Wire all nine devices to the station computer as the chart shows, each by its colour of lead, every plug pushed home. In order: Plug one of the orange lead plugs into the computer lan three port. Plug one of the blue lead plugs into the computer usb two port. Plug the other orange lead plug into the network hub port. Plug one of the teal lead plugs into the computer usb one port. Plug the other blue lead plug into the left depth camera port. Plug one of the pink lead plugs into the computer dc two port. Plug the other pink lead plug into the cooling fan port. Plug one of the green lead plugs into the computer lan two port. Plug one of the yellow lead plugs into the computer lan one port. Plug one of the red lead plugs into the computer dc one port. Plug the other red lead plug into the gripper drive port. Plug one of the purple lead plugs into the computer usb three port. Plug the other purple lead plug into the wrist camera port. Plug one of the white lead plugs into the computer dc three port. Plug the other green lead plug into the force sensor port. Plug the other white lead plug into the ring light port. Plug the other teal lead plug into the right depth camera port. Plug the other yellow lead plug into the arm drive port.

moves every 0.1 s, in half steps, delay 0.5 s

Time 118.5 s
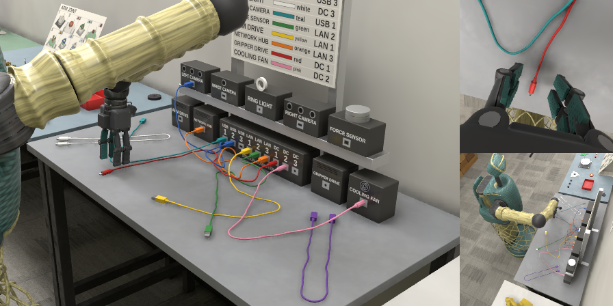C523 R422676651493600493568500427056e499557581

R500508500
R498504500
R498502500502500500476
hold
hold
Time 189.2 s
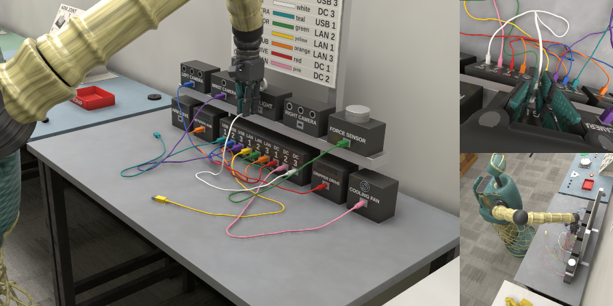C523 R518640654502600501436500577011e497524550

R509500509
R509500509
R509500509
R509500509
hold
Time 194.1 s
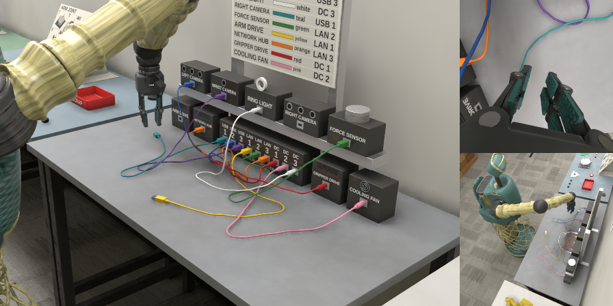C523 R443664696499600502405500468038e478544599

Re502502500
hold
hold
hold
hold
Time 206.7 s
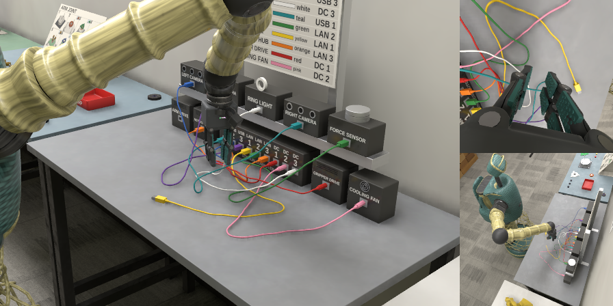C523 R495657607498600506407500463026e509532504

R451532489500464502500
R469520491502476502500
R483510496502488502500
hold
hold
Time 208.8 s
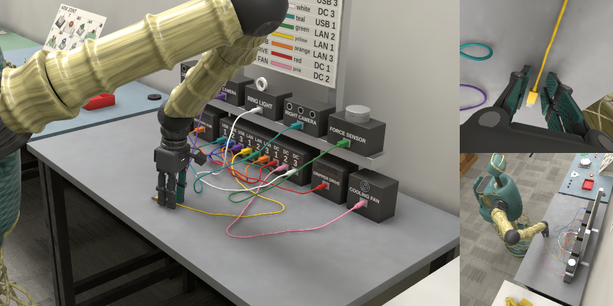C523 R467683601492600504454500411028e514544521

Re505510491
hold
R500502498500500500479
R500502500
hold
hold
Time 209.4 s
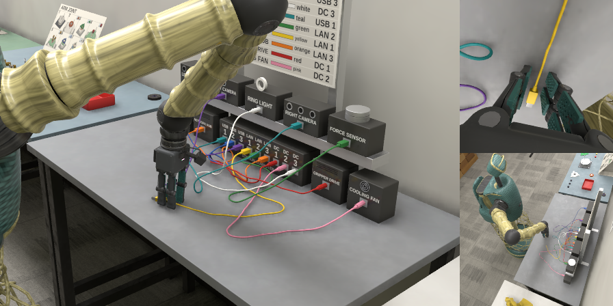C523 R467683601492600504454500411028e514543521

hold
hold
hold
R495478509
R488452521500504500500
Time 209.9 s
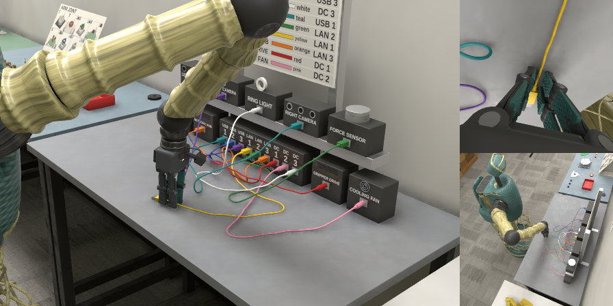C523 R466683601492600504454500411015e514544520

R474432543500514500500e482460516
R462424566500524500500e476456541
R454438585498538500500e467454576
R448454598500550500500e462458598
R446466604500554500500e456464605
R450472606502556500500e451468607
R457480609502558500500e448474606
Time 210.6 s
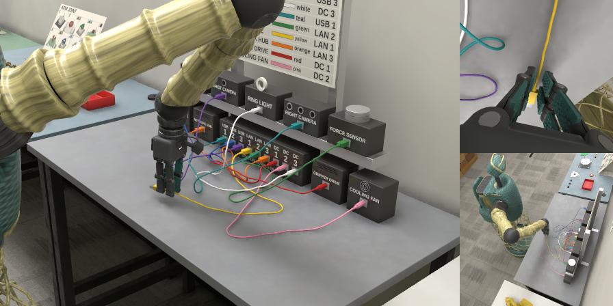C523 R464674605492600505450500413015e512539522

R465486612502558500500e446480604
R474494617502558502500e446490600
R482500618502558500500e446498598
R488506618502556500500
R494512619502556500500
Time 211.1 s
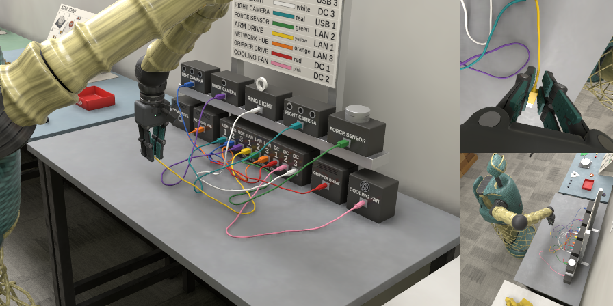C523 R451661631495600507417500444015e501528547

R498514621504556500500e445520592
R500514621504556498500e445528590
R502514620502556498500
R500516621502556500500
R500516623504556500500e438544583
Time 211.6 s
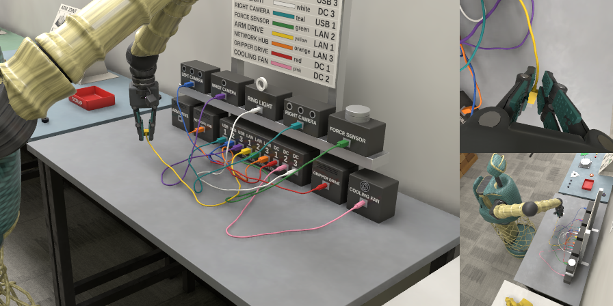C523 R444660663499600508400500495015e486526575

R504518618502556498500e440554580
R509528608502548498500e447562574
R511538589502538498500e458564561
R516540557504522498500
R517534526504508498500
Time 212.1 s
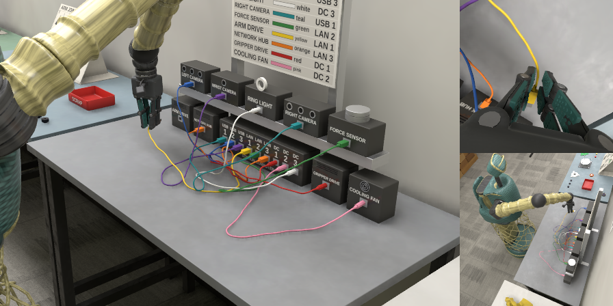C523 R443664696503600507411500546015e470534600

R511520507
hold
R504500500500500500500
hold
R504500502
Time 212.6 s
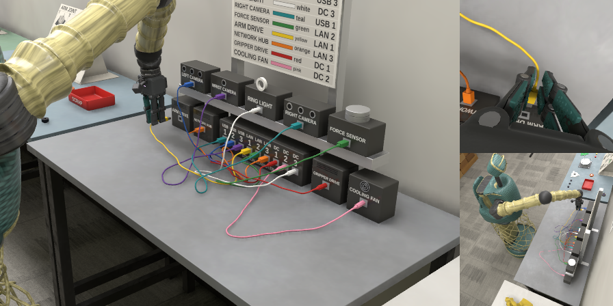C523 R445672721507600505435501576015e458550618

R515500513
R528498523
R528498523
R524500518
R518498514
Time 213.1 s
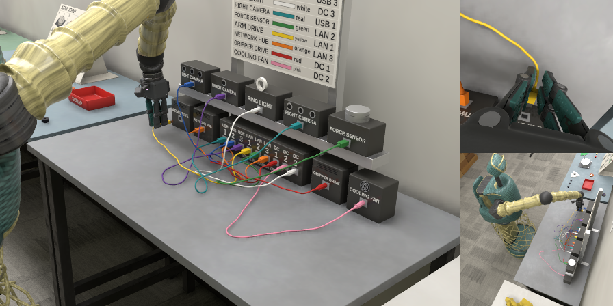C523 R446675722507600506436500577015e457552619

R511498511
R507500507
R507500505
hold
hold
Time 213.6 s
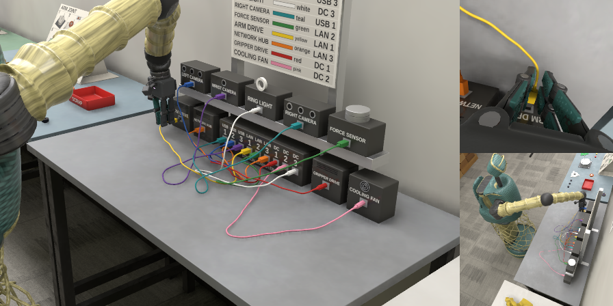C523 R452675727507600505436500577015e458557620

R505500506
R509500509
R511500511
R513500511
R513500513e506510499
R511500509
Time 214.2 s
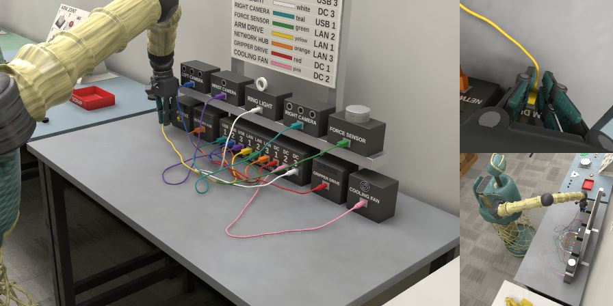C523 R454675728507600505436500577015e458558620

R511500509
hold
R507500507
R504500504
hold
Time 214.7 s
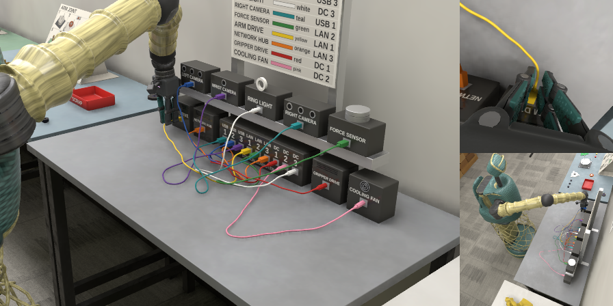C523 R455675729506600505436500577015e458560621

R504500504
hold
hold
R500500500500500500500
hold
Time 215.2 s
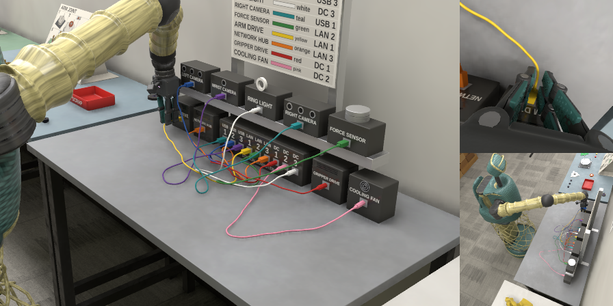C523 R455675729506600505436500577015e459560621

hold
hold
R500500500500500500511
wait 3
R496492498502500498500
R489474491
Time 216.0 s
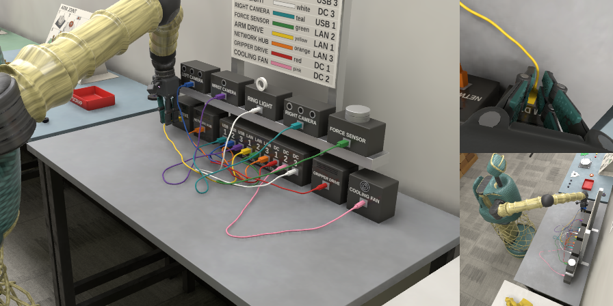C523 R455674729506600505436500577015e459560621

R471460475
R441466450e494432477
R419476430e487422473
R412476422e481420474
R418462426e481422470
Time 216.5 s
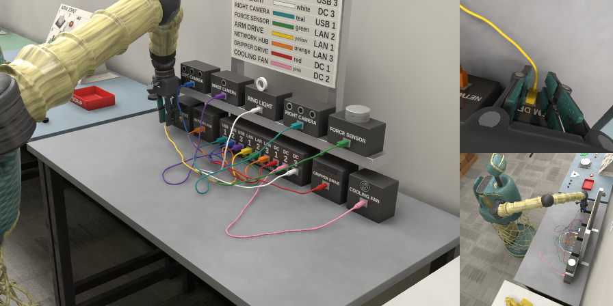C523 R455674729507600505436500577026e459559620

R435436430496500502500
R454412440494500505500
R473394452495500507500e513432444
R486388461495500507500e520442442
R492386465495500507500e518446442
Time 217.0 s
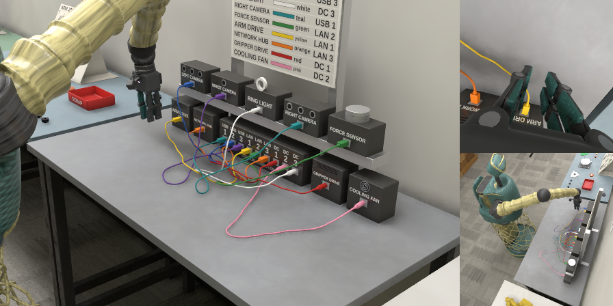C523 R439666715507600506436500577026e455541614

R493388467495500507540e514450444
R493394469494500505540e511456449
R493410473494500505540e508466457
R496436482494500505540e505478471
R497460490496500502540e504488483
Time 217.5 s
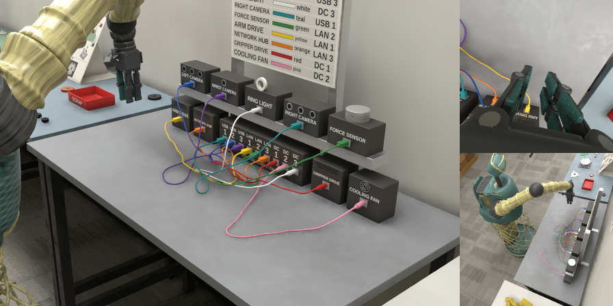C523 R427642700504600504436500577026e455520601

R498484496498500500532
R500496500
hold
hold
hold
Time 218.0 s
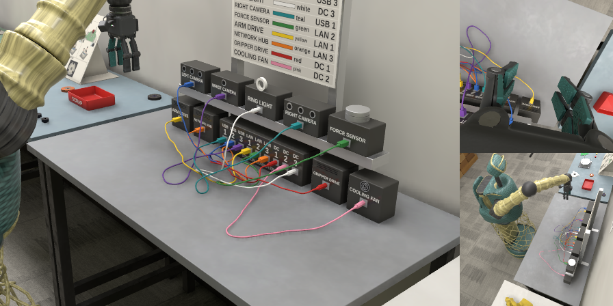C523 R426617693500600501436500577080e457509588

hold
hold
hold
hold
hold
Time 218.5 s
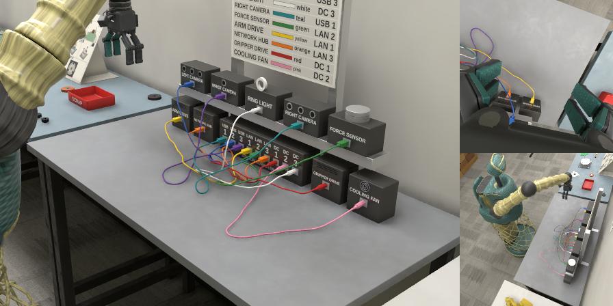C523 R426615692500600500436500577112e458508587

hold
hold
hold
hold
hold
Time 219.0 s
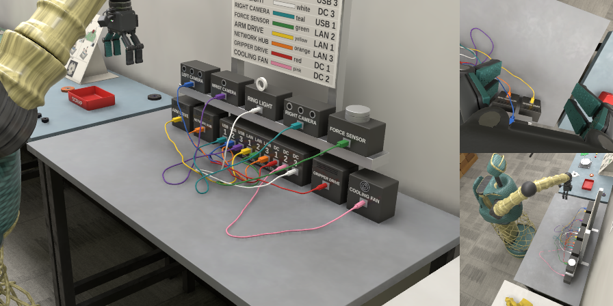C523 R426615692500600500436500577112e458508587

hold
hold
hold
hold
hold
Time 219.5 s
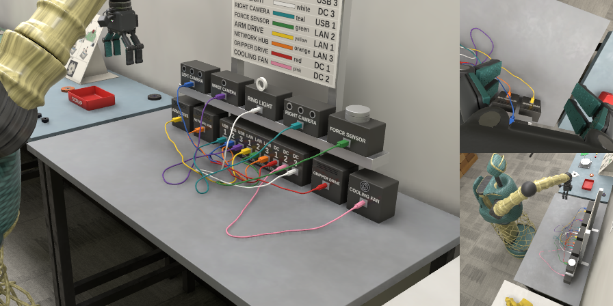C523 R426615692500600500436500577112e458508587

done
